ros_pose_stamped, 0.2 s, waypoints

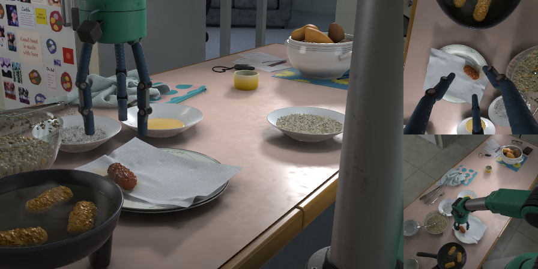R 437 412 124, -2 0 -100, -36 93 1, 80. Camera -374 395 402, 93 -14 -35, -14 -99 1
pose: {position: {x: 0.4373, y: 0.4122, z: 0.1243}, orientation: {x: 0.186, y: -0.983, z: -0.002, w: 0.008}}
gripper: {position: 0.0805}

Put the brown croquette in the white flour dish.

pose: {position: {x: 0.4481, y: 0.4068, z: 0.0969}, orientation: {x: 0.224, y: -0.975, z: -0.002, w: -0.001}}
